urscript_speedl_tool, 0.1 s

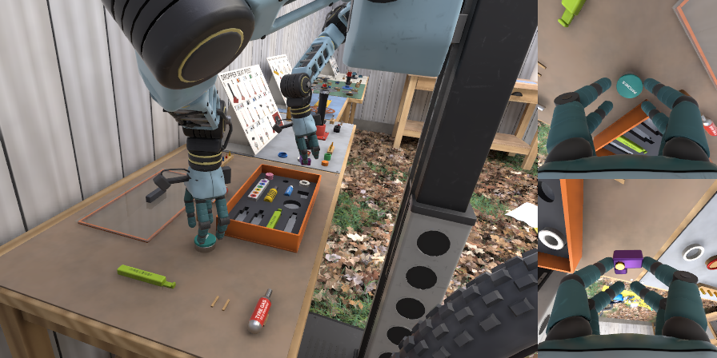R 156 355 959, 31 95 4, -9 -1 100, 33, tips 19 -24 131, 19 26 131, -19 12 128, -19 -12 127. L -96 372 553, 1 100 0, -48 0 88, 41, tips 18 29 131, 19 -29 131, -19 -29 131, -19 29 131. Base. Camera 422, 3 42 91, 100 -8 0

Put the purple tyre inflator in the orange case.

speedl(in_tool([0.026, -0.042, -0.028, -0.24, 0.00, -0.76]), a=5) # right
rq_move(214) # right
set_thumb([0.000, 0.000, 0.000]) # right
set_index([0.000, 0.000, 0.000]) # right
set_middle([0.000, 0.000, 0.000]) # right
set_ring([0.000, 0.000, 0.000]) # right
speedl(in_tool([0.000, 0.000, 0.000, 0.00, 0.00, 0.00]), a=5) # left
rq_move(160) # left
set_thumb([0.000, 0.000, 0.000]) # left
set_index([0.000, 0.000, 0.000]) # left
set_middle([0.000, 0.000, 0.000]) # left
set_ring([0.000, 0.000, 0.000]) # left
set_base([0.000, 0.000, 0.00])
